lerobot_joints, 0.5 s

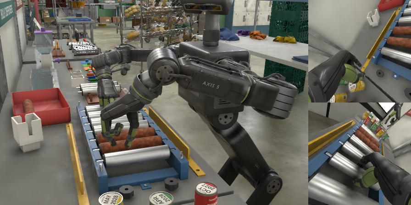R joints 84 45 -83 110 108 -59 -32, 406 -62 997, -1 6 -100, -1 100 6, 40, tips 15 17 125, 24 72 125, 7 72 126, -10 43 56, -22 42 51. L joints 115 78 -97 86 107 -73 -21, 482 442 1114, 0 0 -100, -87 49 -1, 10, tips 15 -29 124, 15 -64 125, 6 -44 74, -10 -41 66, -22 -39 60. Torso joints 427. Base. Camera 623 1147 1457, -29 -90 -32, -95 31 0
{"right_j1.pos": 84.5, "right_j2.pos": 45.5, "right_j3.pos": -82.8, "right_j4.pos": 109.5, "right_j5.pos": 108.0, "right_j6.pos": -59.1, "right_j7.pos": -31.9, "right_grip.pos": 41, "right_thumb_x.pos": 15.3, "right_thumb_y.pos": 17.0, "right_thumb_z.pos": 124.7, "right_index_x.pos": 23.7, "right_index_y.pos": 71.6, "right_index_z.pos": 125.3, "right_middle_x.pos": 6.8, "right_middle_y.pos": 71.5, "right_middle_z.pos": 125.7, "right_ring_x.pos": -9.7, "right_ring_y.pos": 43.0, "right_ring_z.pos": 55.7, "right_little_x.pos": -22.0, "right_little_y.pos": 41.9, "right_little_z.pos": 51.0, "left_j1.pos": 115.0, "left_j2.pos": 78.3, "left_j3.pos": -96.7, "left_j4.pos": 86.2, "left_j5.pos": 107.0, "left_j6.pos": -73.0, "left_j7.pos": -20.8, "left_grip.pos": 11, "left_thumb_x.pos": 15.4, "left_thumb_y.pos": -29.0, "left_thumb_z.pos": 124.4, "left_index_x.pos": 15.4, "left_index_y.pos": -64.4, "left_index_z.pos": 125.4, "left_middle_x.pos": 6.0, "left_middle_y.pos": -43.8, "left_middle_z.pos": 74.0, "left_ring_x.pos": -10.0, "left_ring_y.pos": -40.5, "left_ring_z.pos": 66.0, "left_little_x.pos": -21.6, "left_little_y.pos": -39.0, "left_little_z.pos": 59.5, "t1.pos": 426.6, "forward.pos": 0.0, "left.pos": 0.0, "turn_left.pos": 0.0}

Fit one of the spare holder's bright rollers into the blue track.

{"right_j1.pos": 89.3, "right_j2.pos": 44.4, "right_j3.pos": -82.7, "right_j4.pos": 108.9, "right_j5.pos": 111.4, "right_j6.pos": -61.0, "right_j7.pos": -30.1, "right_grip.pos": 52, "right_thumb_x.pos": 15.4, "right_thumb_y.pos": 13.5, "right_thumb_z.pos": 124.7, "right_index_x.pos": 23.8, "right_index_y.pos": 77.7, "right_index_z.pos": 125.4, "right_middle_x.pos": 6.9, "right_middle_y.pos": 78.2, "right_middle_z.pos": 124.9, "right_ring_x.pos": -9.9, "right_ring_y.pos": 42.3, "right_ring_z.pos": 55.9, "right_little_x.pos": -21.8, "right_little_y.pos": 41.9, "right_little_z.pos": 52.5, "left_j1.pos": 115.5, "left_j2.pos": 78.3, "left_j3.pos": -97.4, "left_j4.pos": 86.2, "left_j5.pos": 107.1, "left_j6.pos": -72.8, "left_j7.pos": -20.9, "left_grip.pos": 10, "left_thumb_x.pos": 15.3, "left_thumb_y.pos": -29.1, "left_thumb_z.pos": 124.3, "left_index_x.pos": 14.9, "left_index_y.pos": -64.6, "left_index_z.pos": 125.3, "left_middle_x.pos": 6.0, "left_middle_y.pos": -43.9, "left_middle_z.pos": 74.2, "left_ring_x.pos": -10.0, "left_ring_y.pos": -40.7, "left_ring_z.pos": 65.2, "left_little_x.pos": -21.4, "left_little_y.pos": -38.9, "left_little_z.pos": 59.6, "t1.pos": 426.9, "forward.pos": -0.1, "left.pos": -0.2, "turn_left.pos": 0.0}
